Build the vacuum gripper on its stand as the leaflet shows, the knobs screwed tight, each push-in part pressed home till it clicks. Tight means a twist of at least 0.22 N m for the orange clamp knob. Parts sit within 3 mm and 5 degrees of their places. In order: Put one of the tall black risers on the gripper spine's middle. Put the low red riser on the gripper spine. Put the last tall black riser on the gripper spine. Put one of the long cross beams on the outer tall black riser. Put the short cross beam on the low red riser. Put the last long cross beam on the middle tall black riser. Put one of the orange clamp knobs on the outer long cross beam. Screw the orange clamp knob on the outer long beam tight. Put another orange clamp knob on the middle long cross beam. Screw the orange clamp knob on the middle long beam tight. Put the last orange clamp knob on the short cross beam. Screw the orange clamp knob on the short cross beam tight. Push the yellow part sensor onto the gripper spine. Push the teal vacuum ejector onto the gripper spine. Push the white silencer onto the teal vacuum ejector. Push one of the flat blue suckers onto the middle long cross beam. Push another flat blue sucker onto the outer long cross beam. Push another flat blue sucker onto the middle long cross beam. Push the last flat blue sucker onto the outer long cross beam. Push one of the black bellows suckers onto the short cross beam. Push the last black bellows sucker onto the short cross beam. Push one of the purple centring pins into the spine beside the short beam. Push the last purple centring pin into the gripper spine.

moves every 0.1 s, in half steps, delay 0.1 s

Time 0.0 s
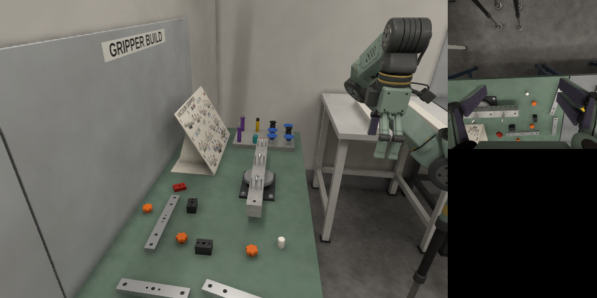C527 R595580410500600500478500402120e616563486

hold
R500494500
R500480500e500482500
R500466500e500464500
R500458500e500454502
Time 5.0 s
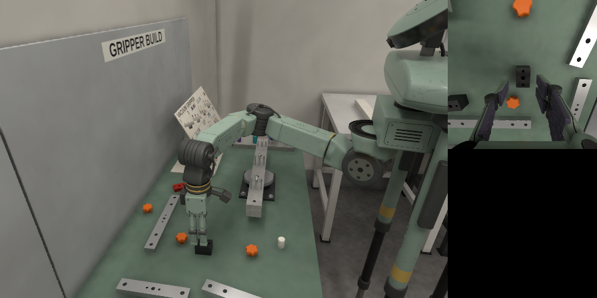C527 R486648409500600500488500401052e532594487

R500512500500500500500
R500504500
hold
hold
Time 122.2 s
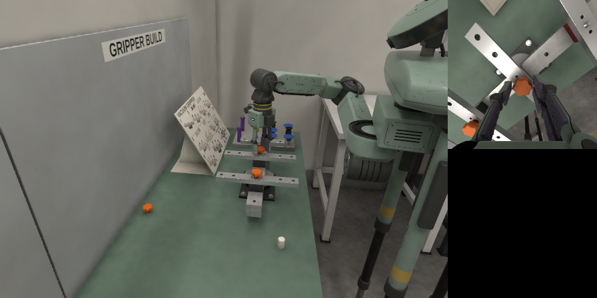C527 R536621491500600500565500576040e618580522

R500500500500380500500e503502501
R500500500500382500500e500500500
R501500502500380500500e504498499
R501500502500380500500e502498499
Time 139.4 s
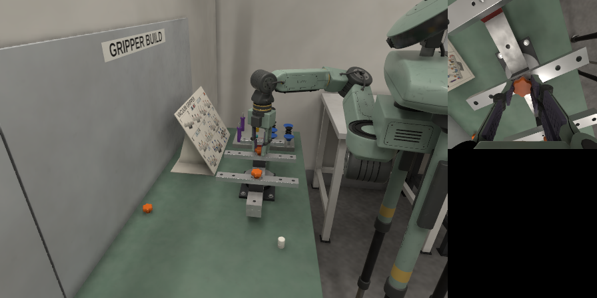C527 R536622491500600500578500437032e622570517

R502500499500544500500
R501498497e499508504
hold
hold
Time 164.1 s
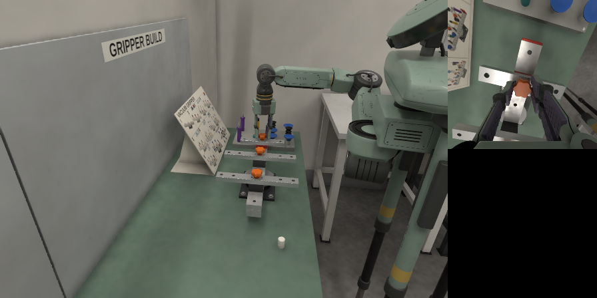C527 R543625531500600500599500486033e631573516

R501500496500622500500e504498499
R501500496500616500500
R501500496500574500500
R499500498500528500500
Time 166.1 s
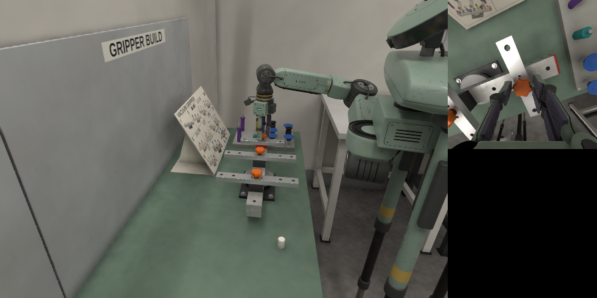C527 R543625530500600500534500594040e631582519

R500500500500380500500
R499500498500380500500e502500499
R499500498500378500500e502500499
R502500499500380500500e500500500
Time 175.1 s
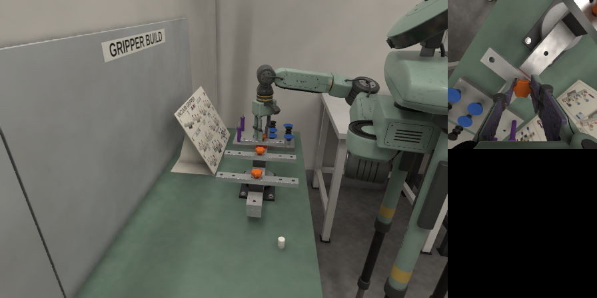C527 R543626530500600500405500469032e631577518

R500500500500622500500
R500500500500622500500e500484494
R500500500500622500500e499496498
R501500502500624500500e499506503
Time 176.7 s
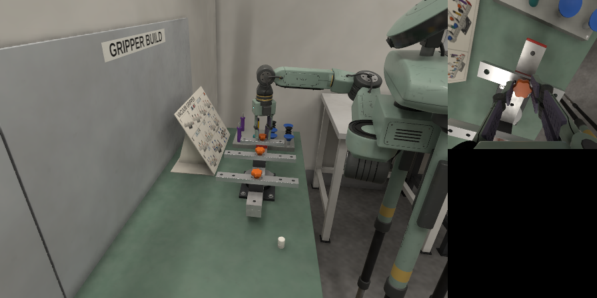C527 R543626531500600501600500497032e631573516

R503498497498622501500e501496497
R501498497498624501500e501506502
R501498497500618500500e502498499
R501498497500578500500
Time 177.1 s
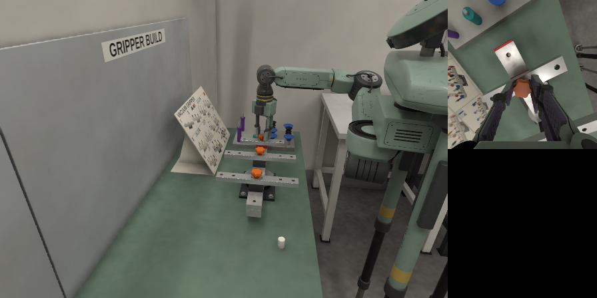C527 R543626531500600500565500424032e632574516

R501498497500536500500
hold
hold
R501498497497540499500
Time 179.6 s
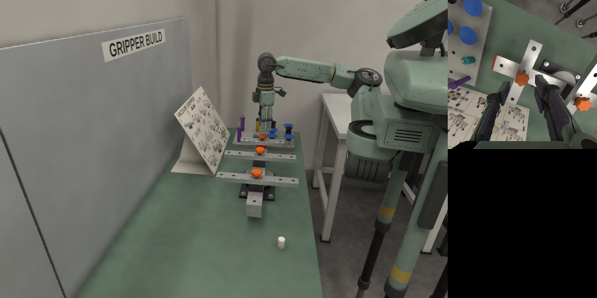C527 R543614530500600500520500402047e630571515

hold
hold
Re498516507
Re497528514
hold
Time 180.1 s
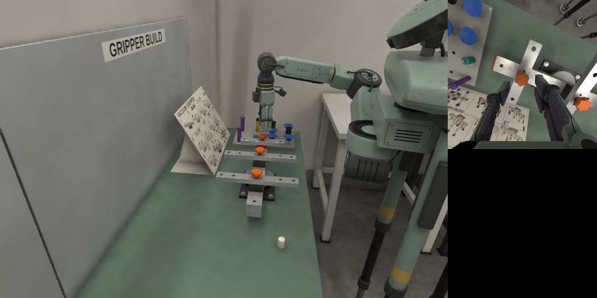C527 R543614530500600500520500402047e630572516

hold
hold
B499499500
B499496500
B499491500
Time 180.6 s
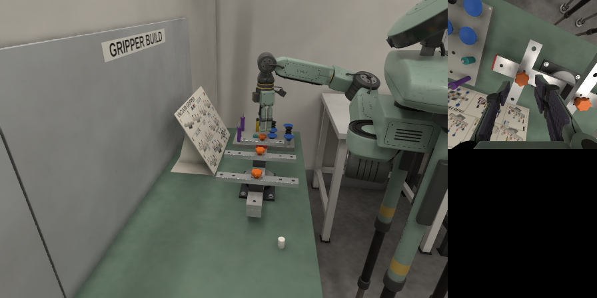C527 R543615530500600500520500402047e630574517

B499485500
B498480500
B497474500
B496469500
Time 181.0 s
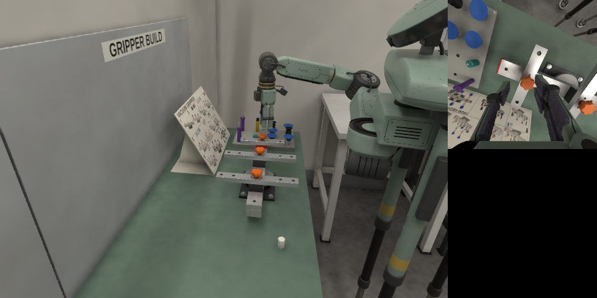C527 R545615535500600500520500402047e632574522

B495465500
B495462500
B495459500
B495457500
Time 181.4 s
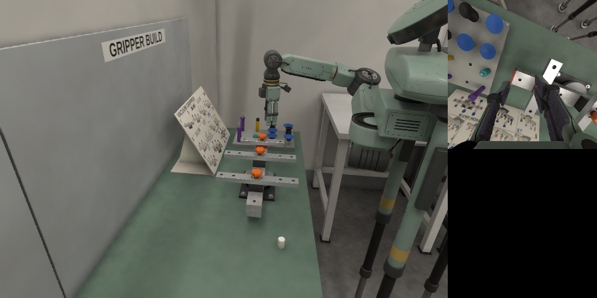C527 R552614548500600500520500402047e639574534

B495456500
B495456500
R500500500 B495456500
B495457500
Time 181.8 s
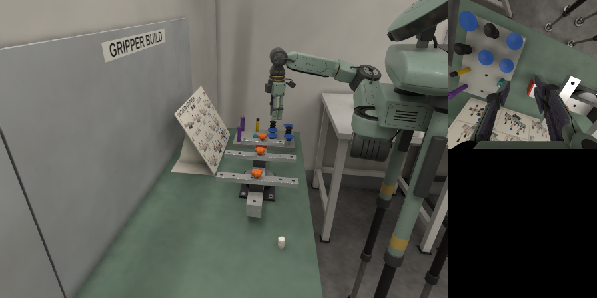C527 R560614564500600500520500402047e647574551

B495459500
B495461500
B495464500
B496468500
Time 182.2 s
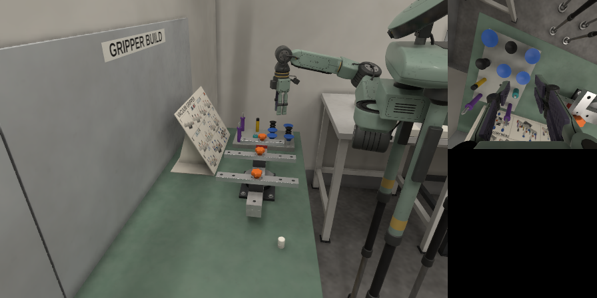C527 R568615579500600500520500402047e655574566

B497472500
B498477500
B498483500
B498489500
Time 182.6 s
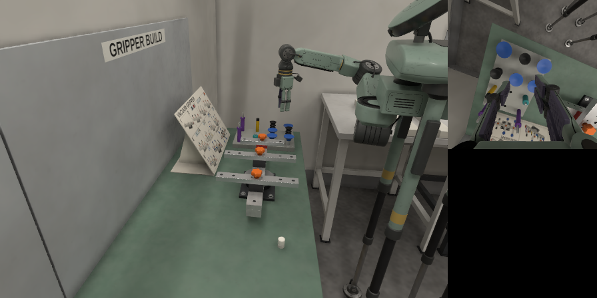C527 R573615590500600500520500402047e660574577

B499495500
hold
hold
hold
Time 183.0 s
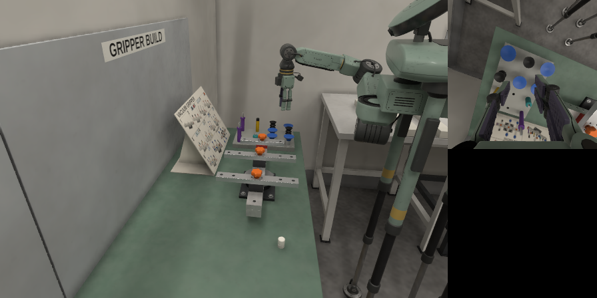C527 R575615593500600500520500402047e661574579

hold
R488502509500496500491
R473504520500488500500
R452510537500478500500
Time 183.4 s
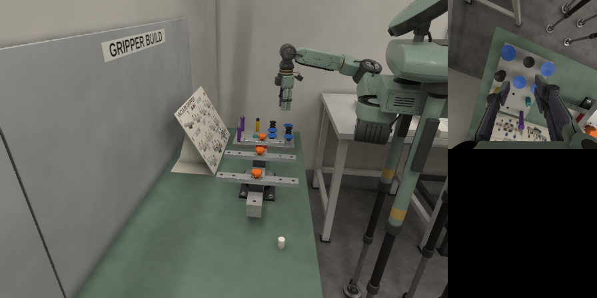C527 R574615593500600500521500402047e661575580

R433512550500472500500
R416518562500466500500
R411524566501464502500
R420536561503466501500
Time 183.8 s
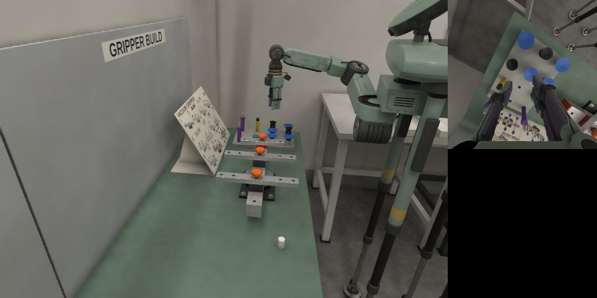C527 R561617603501600499539499408038e647577583

R437546548503472501500
R460552529503482501500
R480554516503490501500
R493542505
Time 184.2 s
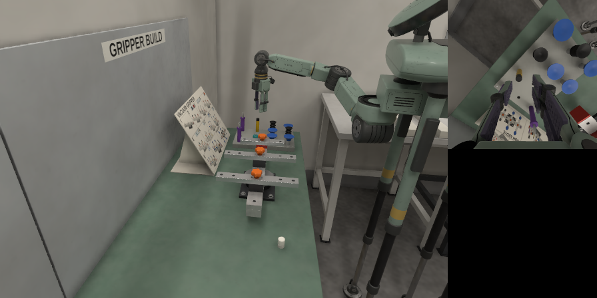C527 R548627613501600499557499418038e631584586

R498528501
hold
hold
R501500502
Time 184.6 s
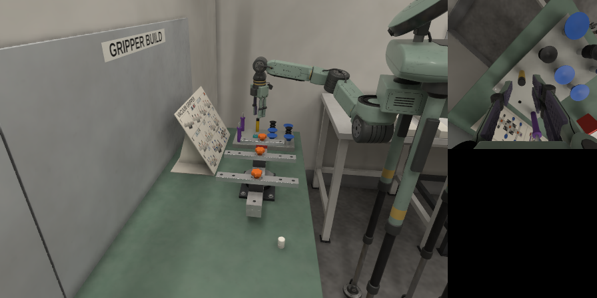C527 R547632613500600500558500418038e632585586

hold
R500500500
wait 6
R496516499
R494534500
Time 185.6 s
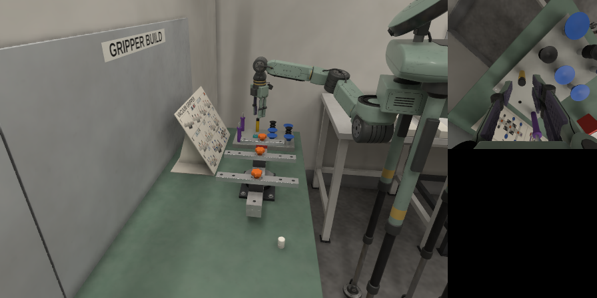C527 R547632613500600500558500418038e632585586

R496552499
R500556500
R502546499
R500530500e506526504
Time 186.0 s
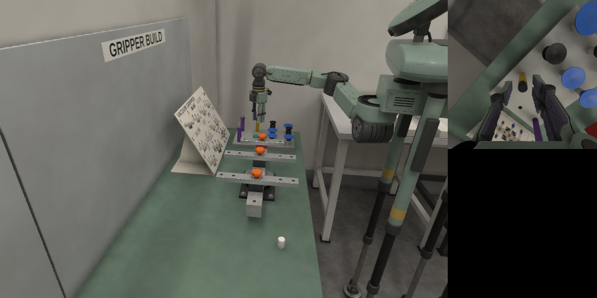C527 R546641613500600500558500418038e632589587

R500514500e499514503
hold
hold
R500498500498500501462
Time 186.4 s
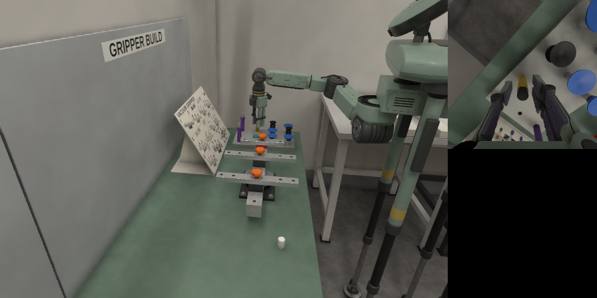C527 R546645613500600500558500418038e633592588

hold
hold
hold
hold
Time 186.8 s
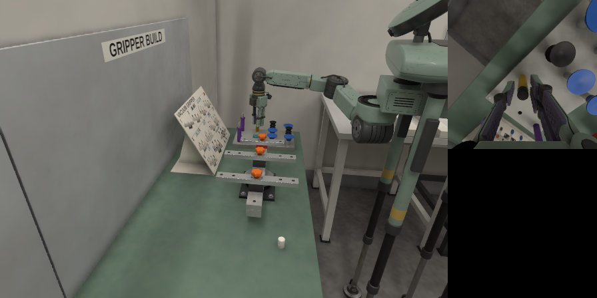C527 R546645613500600499558500418022e633592588

hold
hold
hold
hold
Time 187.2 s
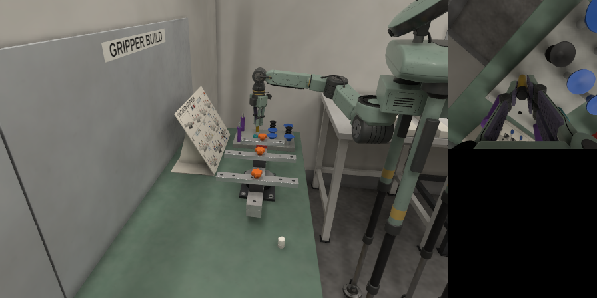C527 R546645613500600499558500418016e633592588

hold
R500490500
R500480500
R499468498
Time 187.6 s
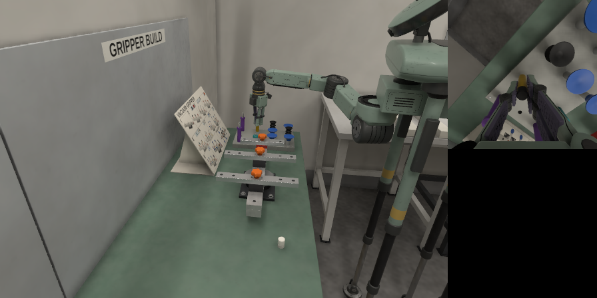C527 R546643613500600499558500418016e632592587

R498460494
R498440477500494500500
R497426456502484499500
R494420425502474499500
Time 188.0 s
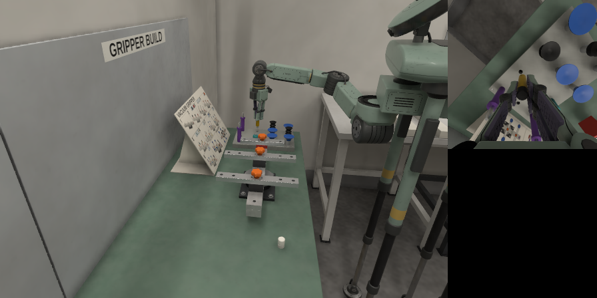C527 R546631609500600500561500421016e632586586

R494428402500468500500
R493440386497464499500
R493448379497462499500
R491456376497460499500e487482494
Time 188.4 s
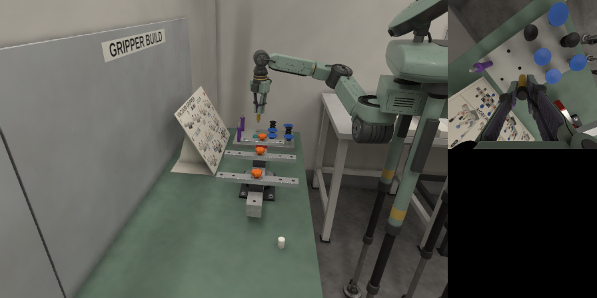C527 R545620590500600500577500436016e633580585

R492462377497460499500e479488495
R491466374497458499500
R491468374497458499500
R491468376498458501500
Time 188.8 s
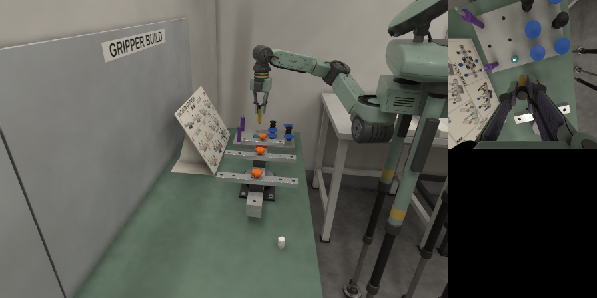C527 R543611562500600500593500464016e627574582

R492468373498458501500
R492472373500458500500
R490478372499458498500e435486479
R490488372497458499500e428494477
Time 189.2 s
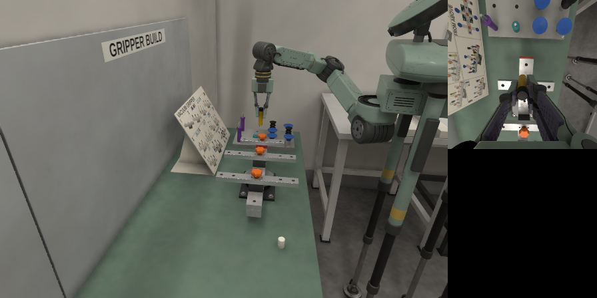C527 R541605536500600501600500493016e616570578

R491502374497460499500
R493526392498466501500
R495548415498472501500
R496560448498482501500
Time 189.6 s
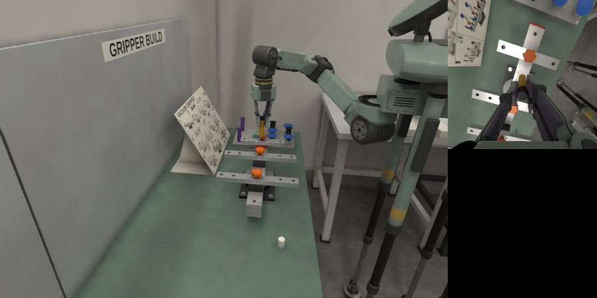C527 R539609513500600500598500518016e603570573

R496560476498492501500
R499546492
R500530500
R501512502
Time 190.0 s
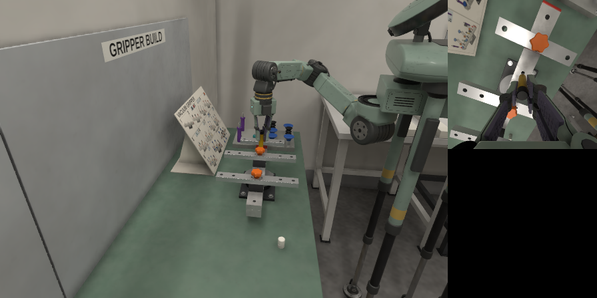C527 R539619510500600500598500522016e601573574

hold
R500500500
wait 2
R499506503
R499514503
R501520502e498516505
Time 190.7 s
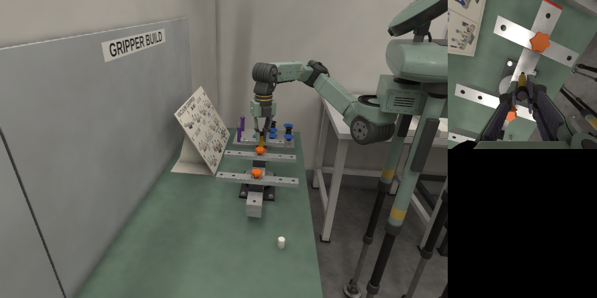C527 R539620510500600500598500522016e601574574

R500520500
R500520500
R500520500
R500524500
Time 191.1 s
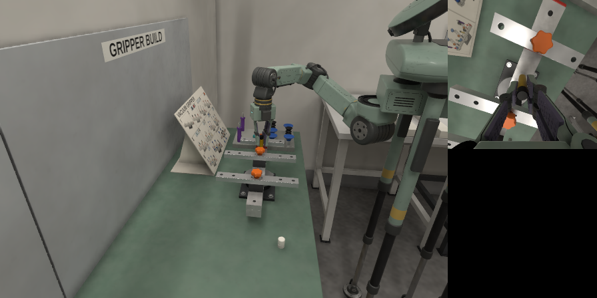C527 R539624510500600500598500521016e600576575

R500522500
R500520500
R497524499
hold
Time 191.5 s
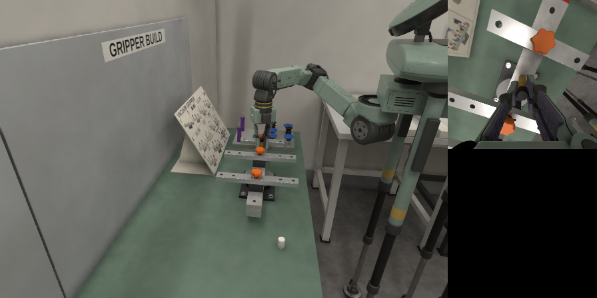C527 R539626510500600500598500521016e601578576

hold
R498516501
R498508501
R499500498
R499496498
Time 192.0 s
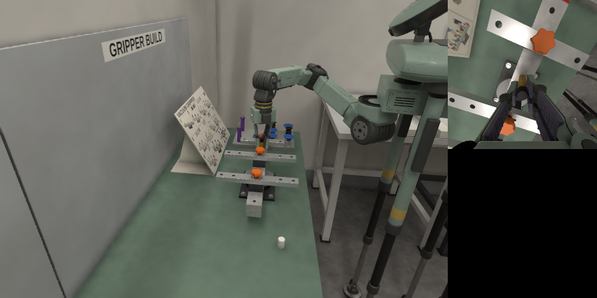C527 R539626510500600500598500521016e601577576

R499494498
hold
hold
R497494499500498500515
hold
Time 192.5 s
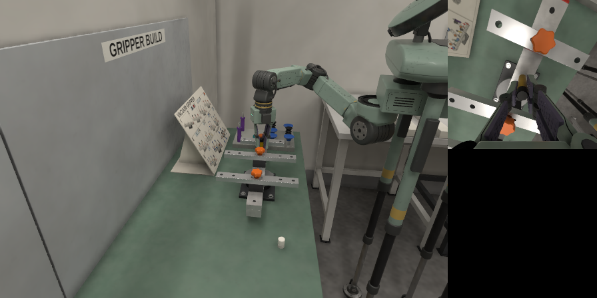C527 R539626510500600500598500521016e601577576

hold
hold
hold
hold
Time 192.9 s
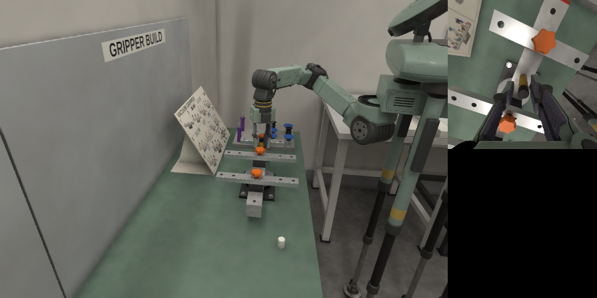C527 R539626510500600500598500522031e601577575

R502492499
R500476500
R501454502
R501432502
R500426519500500500512e508476493
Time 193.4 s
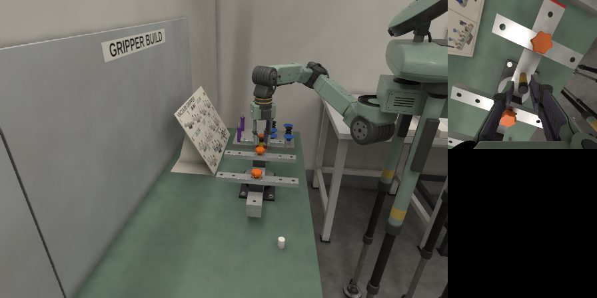C527 R539619510500600500598500522031e601573574

R501442544500498500500
R500472577500496500500
R502500606500494500500
R502522618502494499500
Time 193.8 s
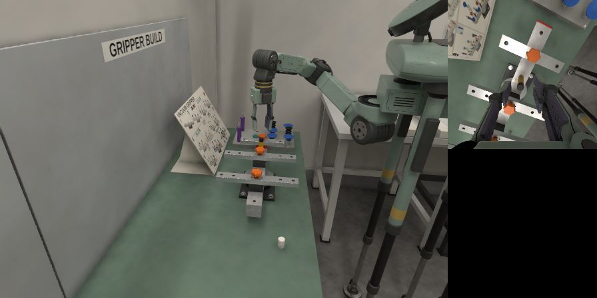C527 R539609521500600499597501524043e608574578

R503534626502494499500e570516528
R502540625502494499500e566514523
R503540626502494499500
R502542618500492500500e548518515
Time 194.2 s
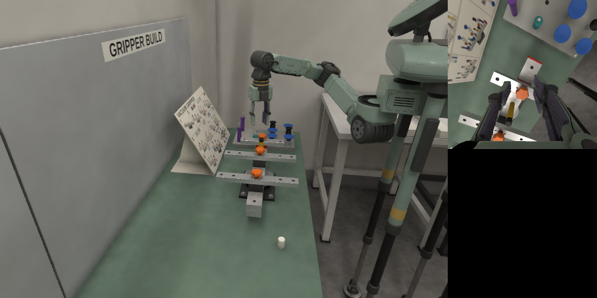C527 R540615544500600500596500528043e619577582

R503548620500492500500e548508510
R504552611
R503556597502496499500
R501558572503496501500
